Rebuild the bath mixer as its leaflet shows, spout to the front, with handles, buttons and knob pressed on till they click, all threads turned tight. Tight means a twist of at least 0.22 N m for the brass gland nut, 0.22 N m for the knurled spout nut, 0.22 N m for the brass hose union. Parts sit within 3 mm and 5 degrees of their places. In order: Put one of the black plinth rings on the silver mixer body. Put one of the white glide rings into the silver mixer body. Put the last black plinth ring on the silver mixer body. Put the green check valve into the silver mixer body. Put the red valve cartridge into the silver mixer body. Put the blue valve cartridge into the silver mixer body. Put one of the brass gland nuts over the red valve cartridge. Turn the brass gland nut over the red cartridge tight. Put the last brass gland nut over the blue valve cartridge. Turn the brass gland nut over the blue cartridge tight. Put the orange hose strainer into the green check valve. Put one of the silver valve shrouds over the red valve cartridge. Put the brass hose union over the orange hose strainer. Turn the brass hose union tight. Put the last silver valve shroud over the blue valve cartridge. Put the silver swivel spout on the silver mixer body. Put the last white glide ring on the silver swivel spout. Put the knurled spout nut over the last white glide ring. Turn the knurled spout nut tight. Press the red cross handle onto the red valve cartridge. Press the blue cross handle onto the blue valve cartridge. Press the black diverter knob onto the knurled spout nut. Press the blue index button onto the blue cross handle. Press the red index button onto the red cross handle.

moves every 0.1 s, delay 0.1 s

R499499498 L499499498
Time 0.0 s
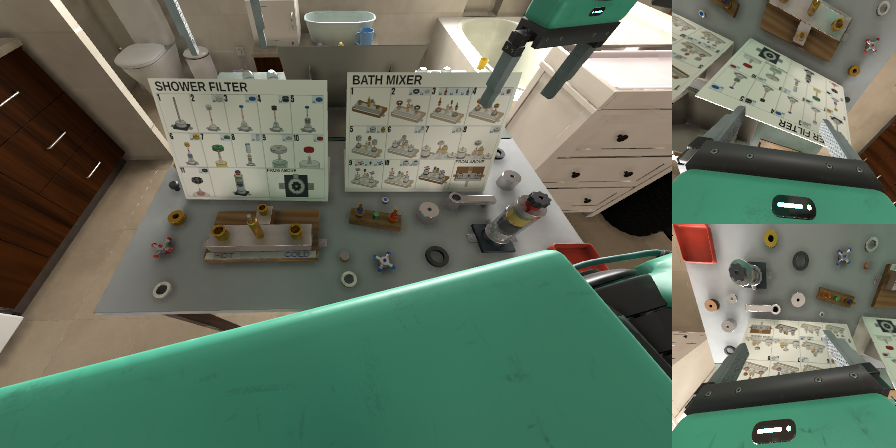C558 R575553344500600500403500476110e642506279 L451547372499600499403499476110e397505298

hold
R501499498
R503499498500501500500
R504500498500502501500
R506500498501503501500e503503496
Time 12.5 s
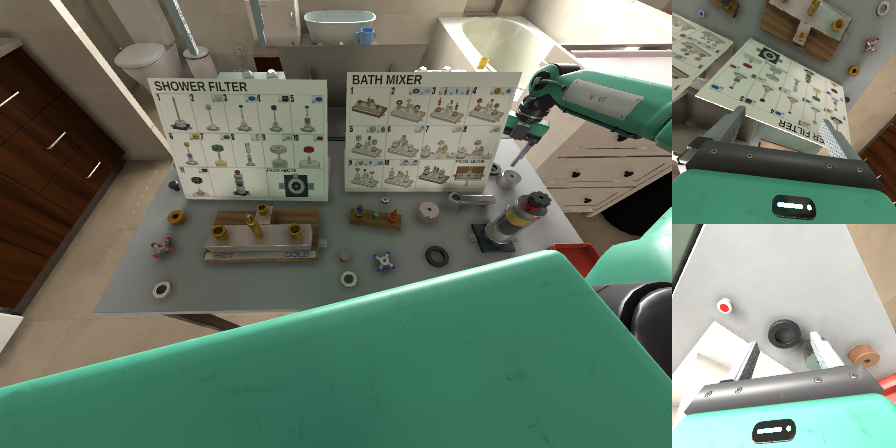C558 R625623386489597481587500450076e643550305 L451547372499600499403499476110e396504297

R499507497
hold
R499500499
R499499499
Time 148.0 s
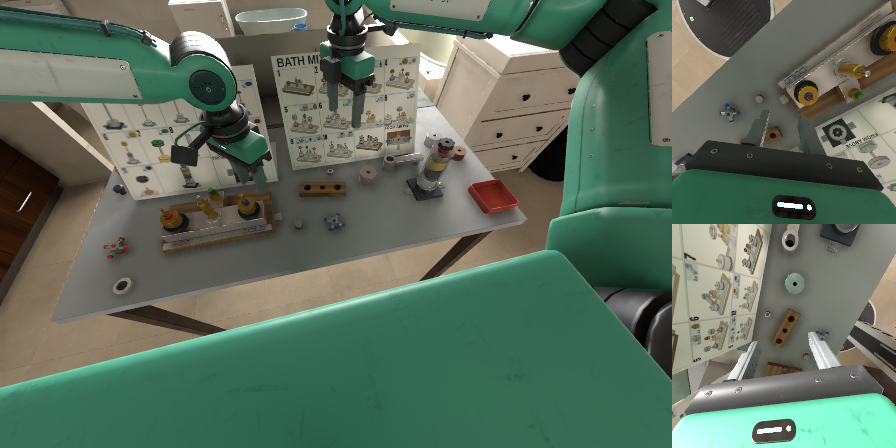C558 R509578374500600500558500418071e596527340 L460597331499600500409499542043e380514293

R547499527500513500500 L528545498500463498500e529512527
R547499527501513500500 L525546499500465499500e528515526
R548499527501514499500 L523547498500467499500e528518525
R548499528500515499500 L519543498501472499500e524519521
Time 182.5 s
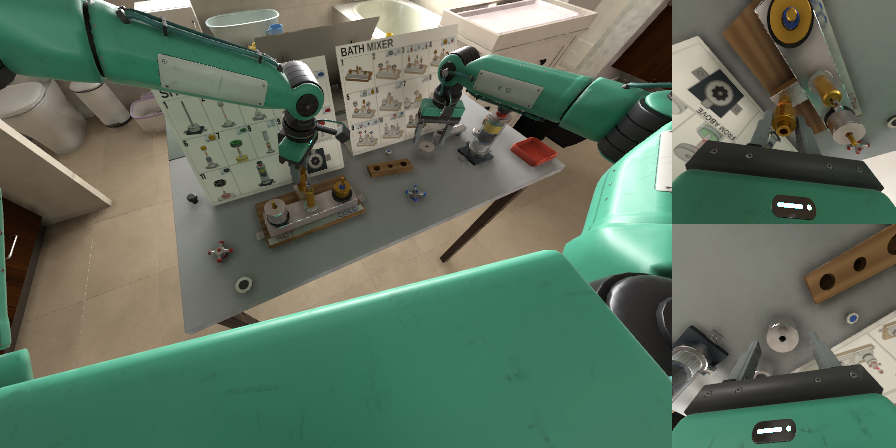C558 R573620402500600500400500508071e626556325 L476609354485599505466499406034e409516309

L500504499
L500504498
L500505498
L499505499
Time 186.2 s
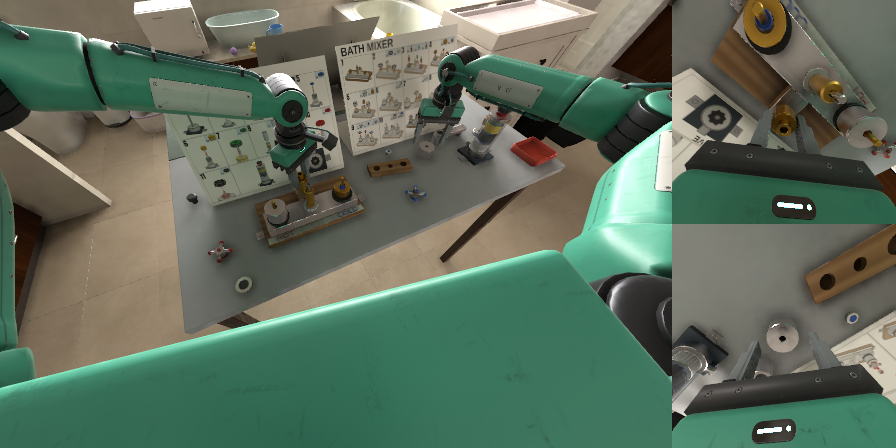C558 R573620402500600500400500508071e626556325 L476615354500600499430499428034e400528310

L499499499501555500500
L499499499501556500500e497511502
L499499499501556500500
L499499499501556500500e497510501
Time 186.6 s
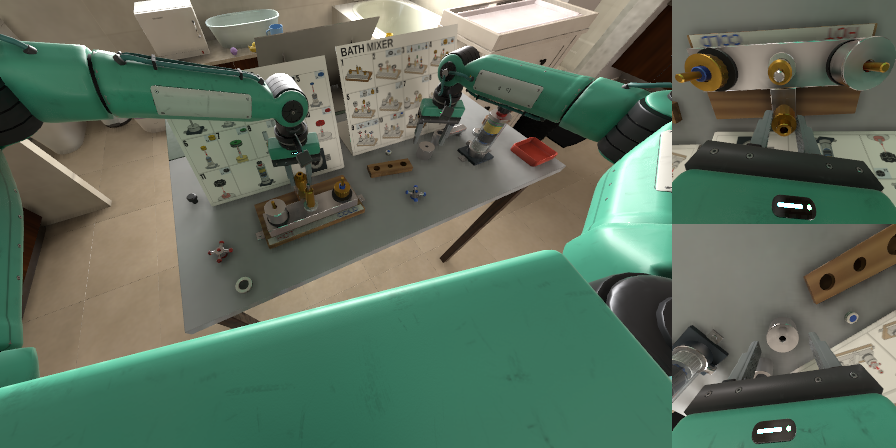C558 R573620402500600500400500508071e626556325 L476615354500600499400500490034e399531310

L499499499501556500500
L499499499501556500500e497510501
L499499499501556500500
L499499499501555500500e498509501
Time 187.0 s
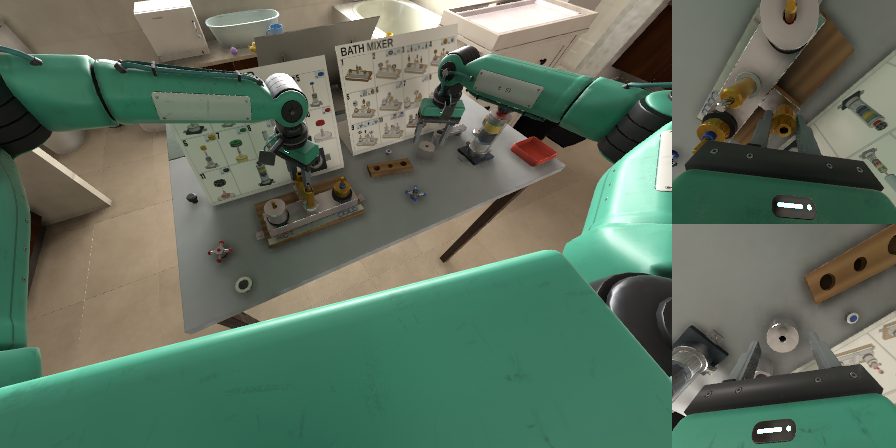C558 R573620402500600500400500508071e626556325 L476615354500600499426501567034e397535310

L498499499501555500500
L498499499501555500500e499507501
L498499499501555500500
L498499500501555500500e500506501
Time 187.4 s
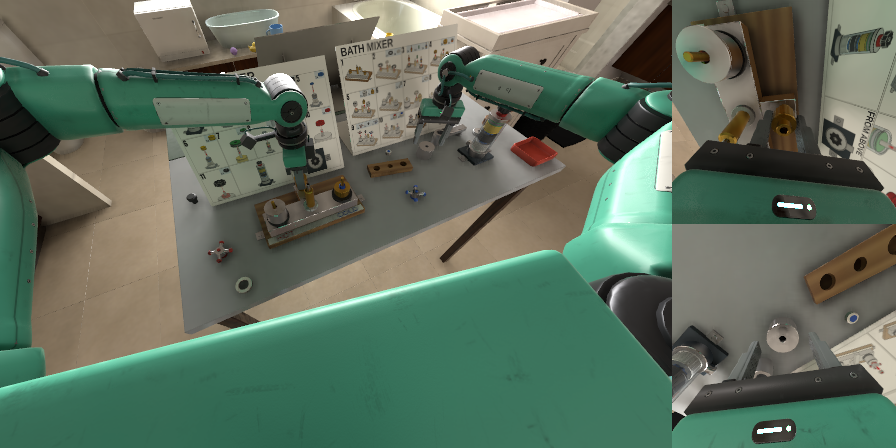C558 R573620402500600500400500508071e625556325 L476616354500600499507501600034e395539311

L498499500501556500500
L498499500502555500500e500506501
L498499500502555500500
L498499500501555500500e501504501
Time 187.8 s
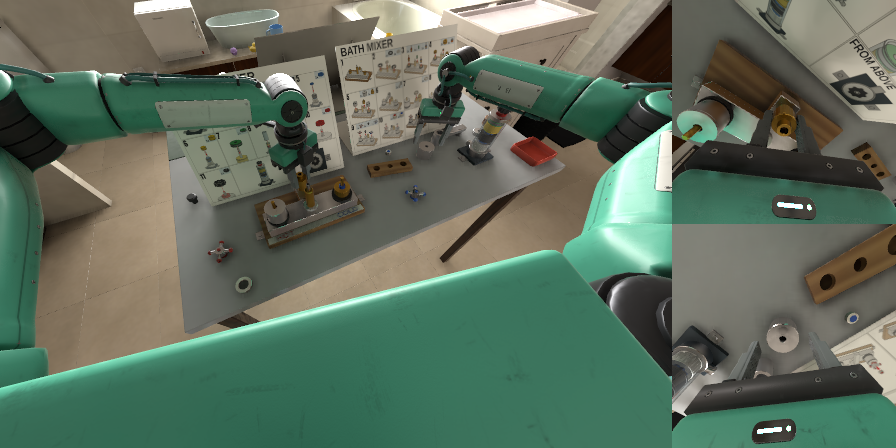C558 R573620403500600500400500508071e625556325 L476616354500600499577501563034e395542311

L498499500501555500500
L498499500501556500500
L498499500501556500500e498507500
L498499500501551500500
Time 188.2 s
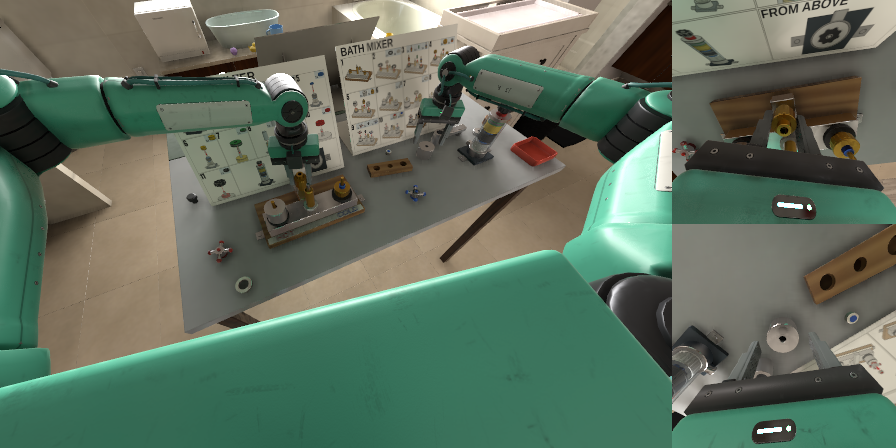C558 R573620403500600500400500508071e625556325 L476615354500600499600500497034e395543311

L498499500501533500500
L498499500501513499500
hold
hold
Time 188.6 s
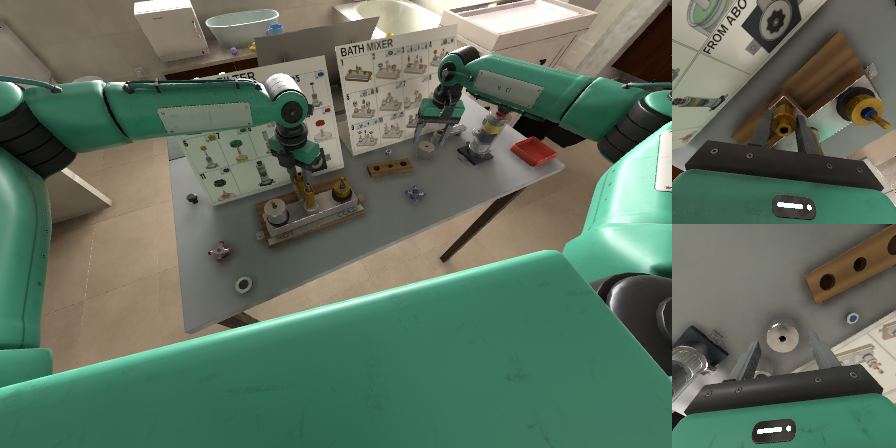C558 R573620403500600500400500508071e625556325 L476616354500600500586500450034e394545311

L499499499500500500500
hold
hold
hold
L499499499500500500500
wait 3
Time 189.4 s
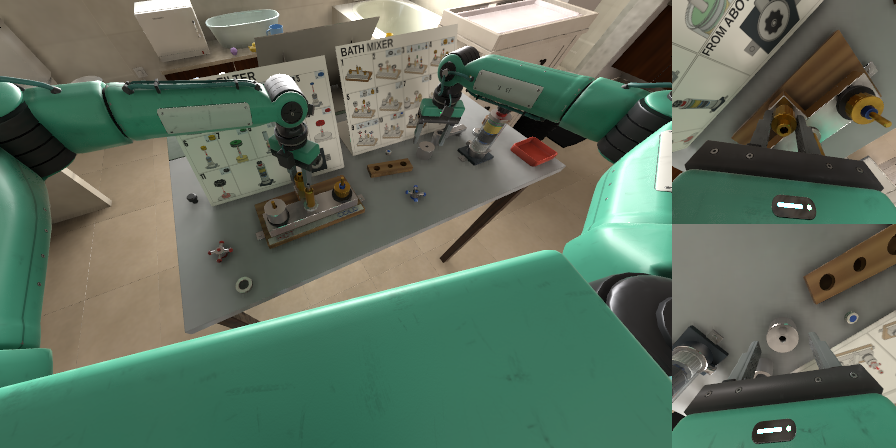C558 R573620403500600500400500508071e626556325 L476615354500600500586500449034e394545311

L499499499500495500510
L499499499500477500508
L498499499500457500500
L499499499500447500500e503496501
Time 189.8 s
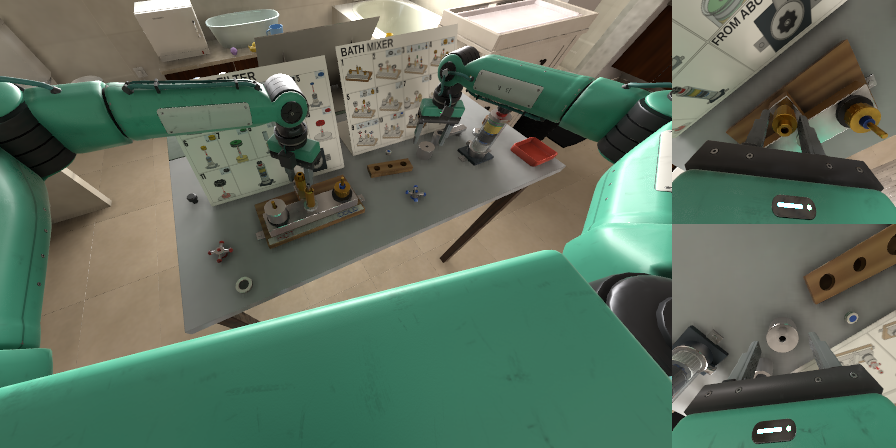C558 R573620402500600500400500508071e626556325 L476615354500600500598500478042e394545311

L500499499500447499500
L500499499500447499500e503496501
L499500498499447500500
L500499498499447500500e504494501
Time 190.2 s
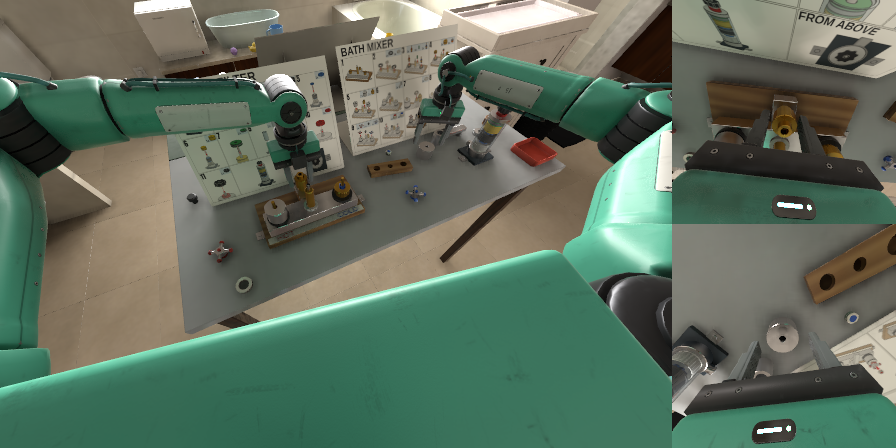C558 R573620402500600500400500508071e626556325 L476616354500600500589500545042e394543311

L500499499500447500500
L500498499500447500500
L499499498500447500500e501497500
L499499499500446500500
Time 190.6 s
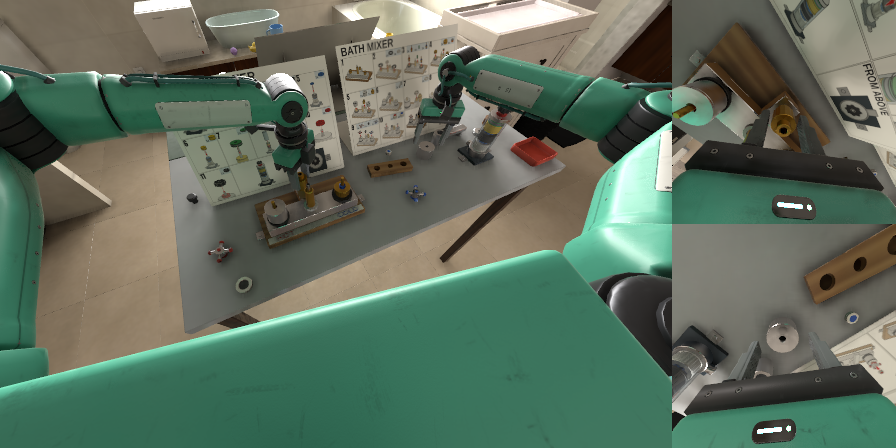C558 R573620402500600500400500508071e626556325 L476615354500600499532500595042e395541311

L499499499500446499500e502494500
L500499499500446499500
L499499499500447500500
L499499499499447500500e504495501
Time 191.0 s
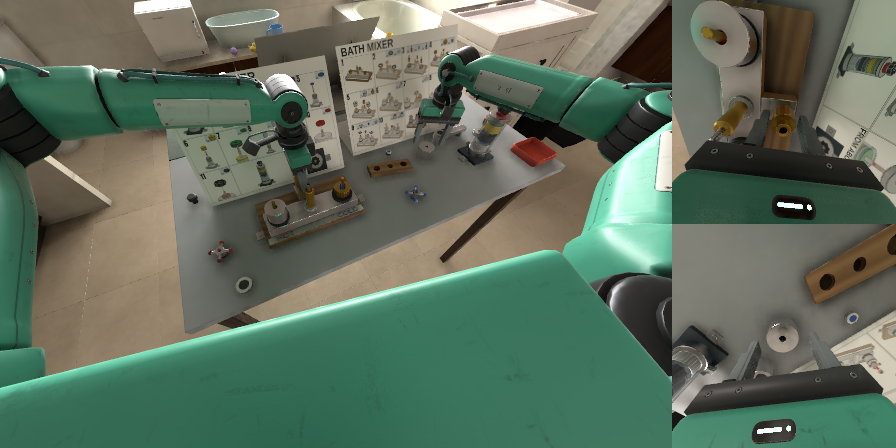C558 R573620402500600500400500508071e626556325 L476616354500600500446500584042e396538311

L499499499500447499500
L500499498500447499500e503493500
L499500498500447500500
L499498499500447500500e504493500
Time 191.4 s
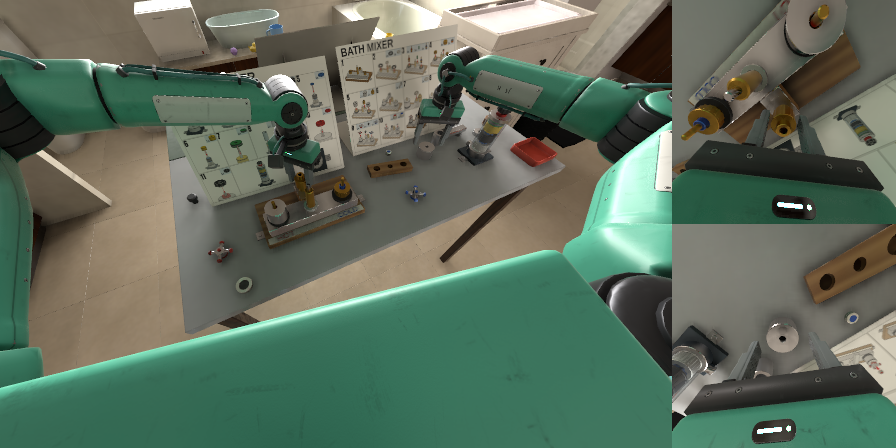C558 R573620402500600500400500508071e626556325 L476616354500600500405500532042e397536311

L500499499500447499500
L500499499499447499500e504493500
L499499499499447499500
L499499499500446500500
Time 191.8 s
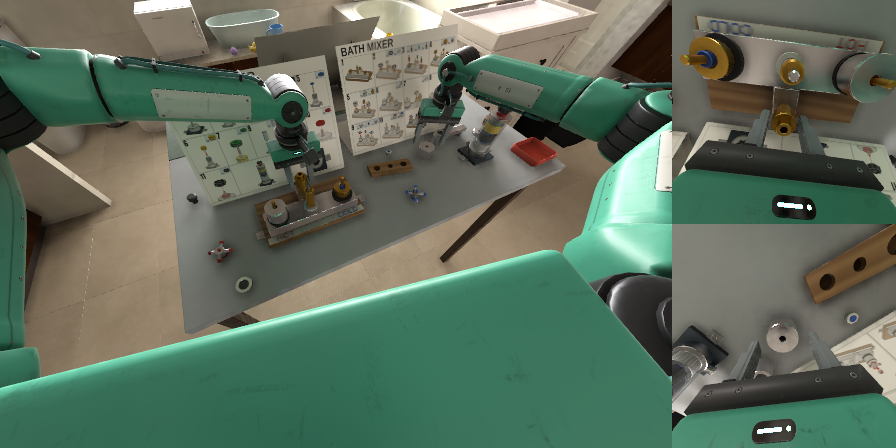C558 R573620402500600500400500508071e626556325 L476615354500600499415500447042e398531310

L499500498500447500500e506491500
L500499498500446500500
L500498499500451499500
L499499499500468500500
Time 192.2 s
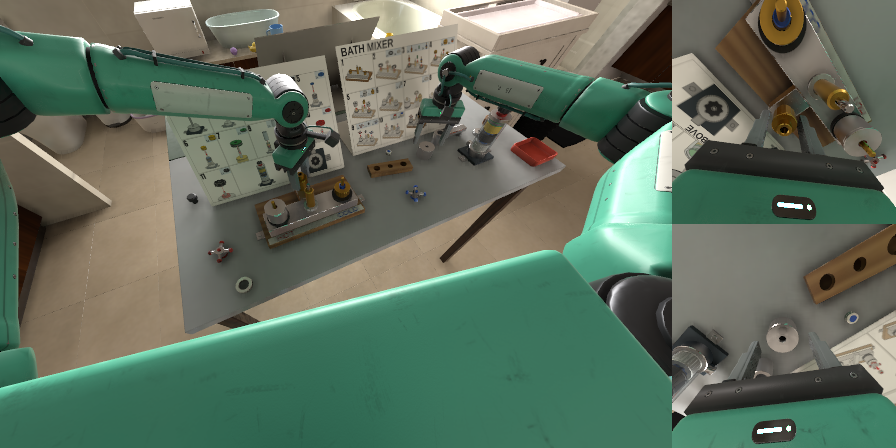C558 R573620402500600500400500508071e626556325 L476616354500600500468500405042e400528310

L498499499500488500500
hold
L500499498500500500460
L500499498500500500460
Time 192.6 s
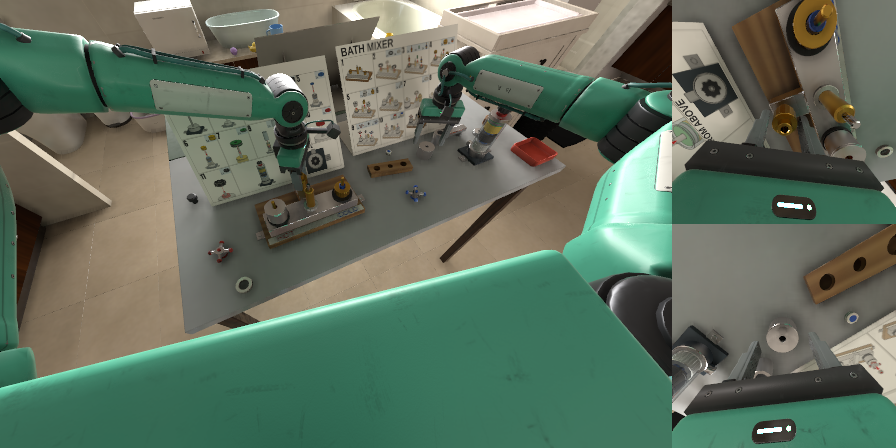C558 R573620402500600500400500508071e626556325 L476615354500600499486499401034e400527310

L500499499500501500466
hold
L500499499501504500500e503499501
L500499499501521500500e500503501
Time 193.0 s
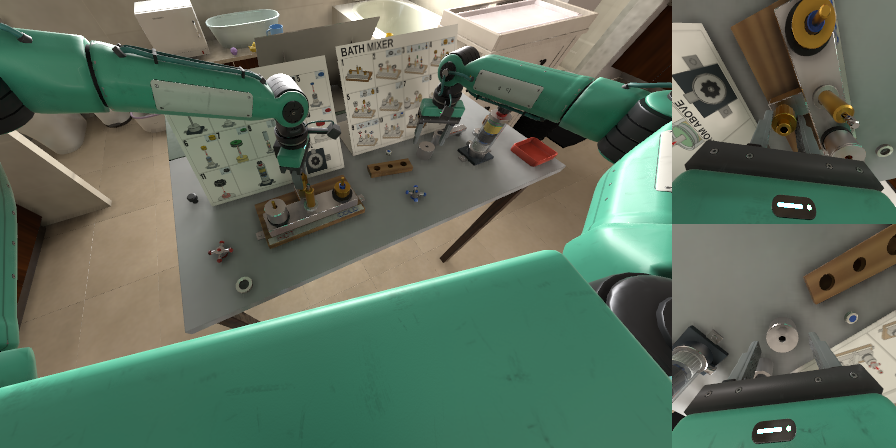C558 R573620403500600500400500508071e626556325 L476616354500600499484499401033e401527310

L500499499500541500500
L499499499501551500500e496512502
L499499499501554499500
L499499499500553500500e498511502
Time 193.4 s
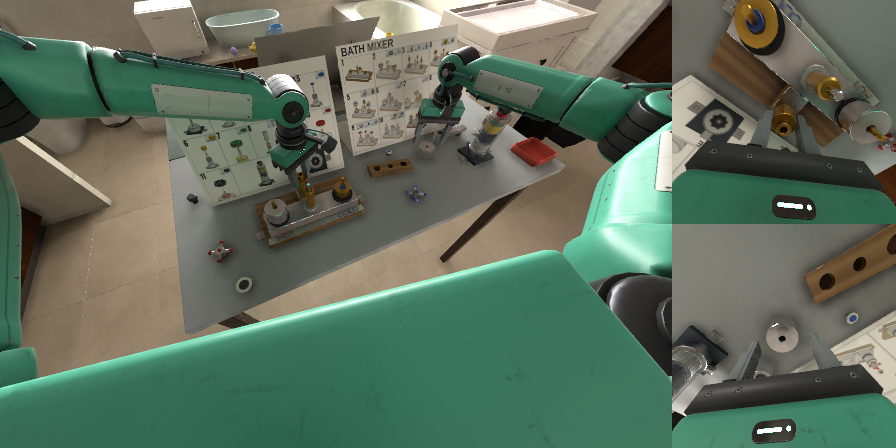C558 R573620402500600500400500508071e626556325 L476616354500600499426500433033e399531310

L499499499501553500500
L499499499501554500500e499510502
L499499499500554500500
L499499499500553500500
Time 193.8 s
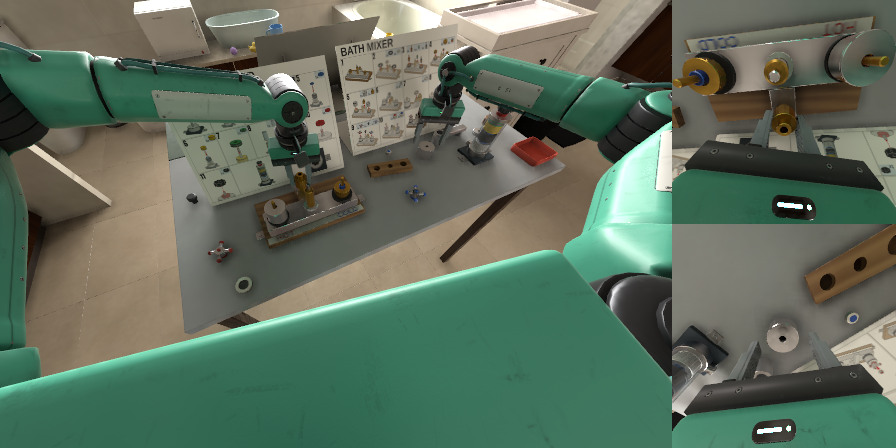C558 R573620402500600500400500508071e626556325 L476615354500600499400500506033e397534311

L499499499501553500500e498509501
L499499499501554500500
L498499499500554500500e499507501
L498499499500554500500
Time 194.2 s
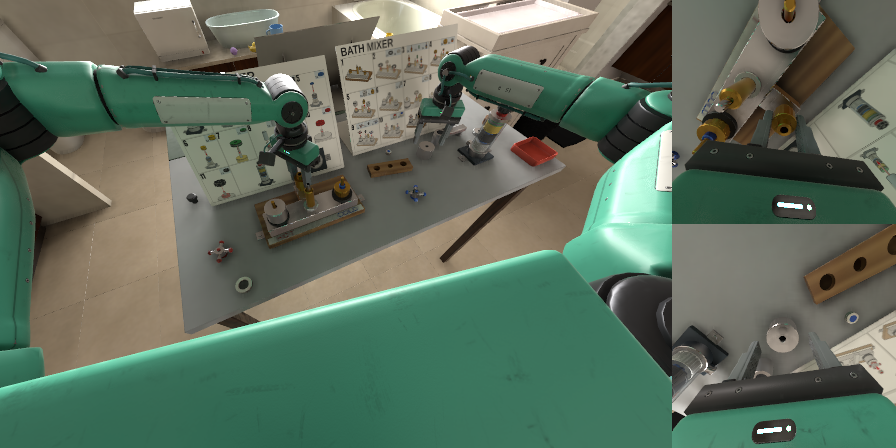C558 R573620402500600500400500508071e626556325 L476615354500600500426500567033e396537311

L498499499501553500500e499508501
L498499499501553500500
L498499499501553501500e500506501
L498499499501553501500
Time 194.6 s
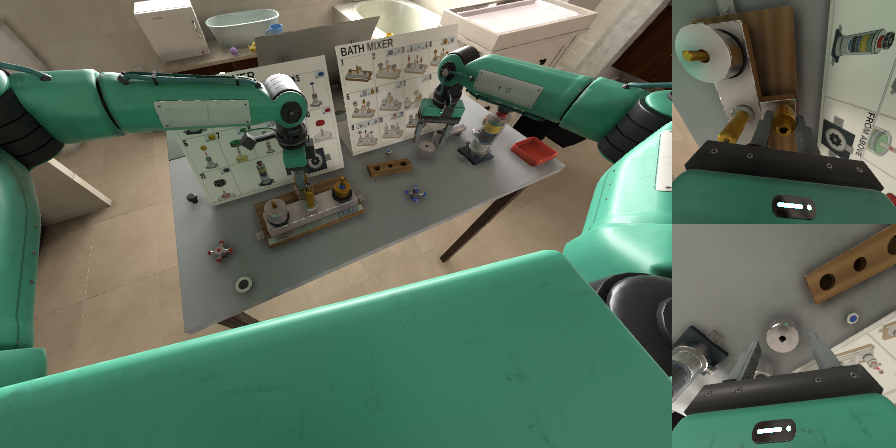C558 R573620402500600500400500508071e626556325 L476616354501600499495501600033e395540311

L498499499501553501500e501504501
L498499500501553500500
L498499500501554500500e501503501
L498499500501554500500
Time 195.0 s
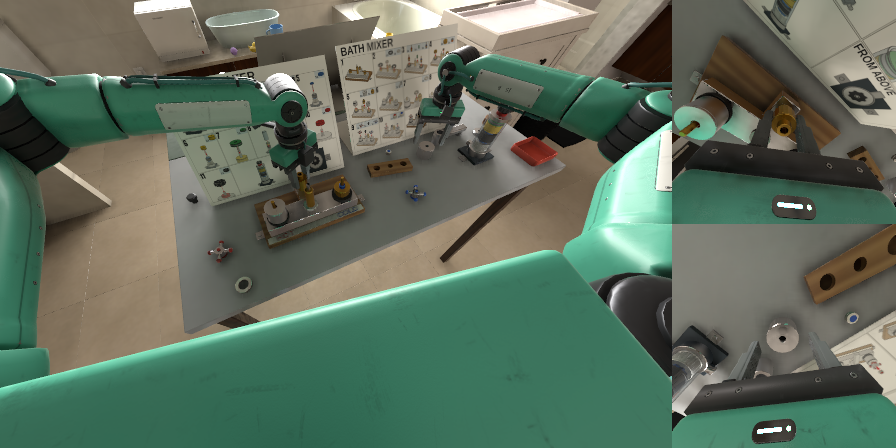C558 R573620403500600500400500508071e625556325 L476616354500600499574501567033e395542311

L498499500502553500500
L498499500502553500500e499504500
L498499500501553500500
L498499500501553500500
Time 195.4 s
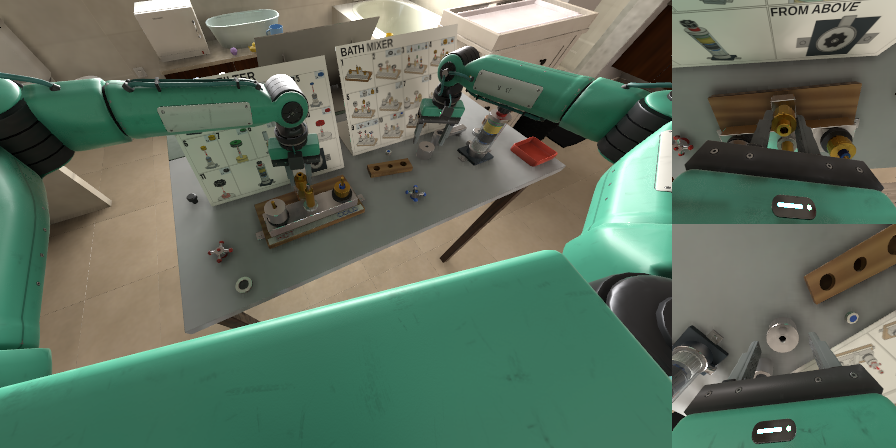C558 R573620403500600500400500508071e625556325 L476616354500600499600500505033e395544311

L498499500501550500500e499505500
L498499500501532499500
hold
hold
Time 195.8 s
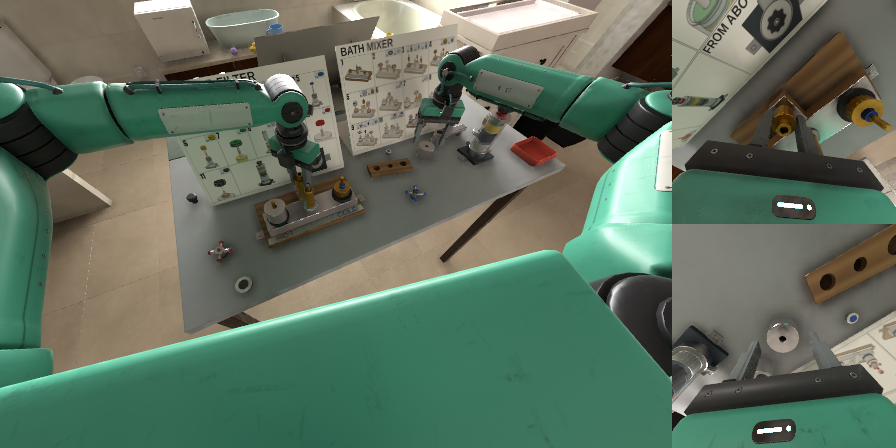C558 R573620403500600500400500508071e625556325 L476616354500600499586500450033e394545311

hold
L499499499500500500500
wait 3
L499499499501477499510
L498499500500455499500
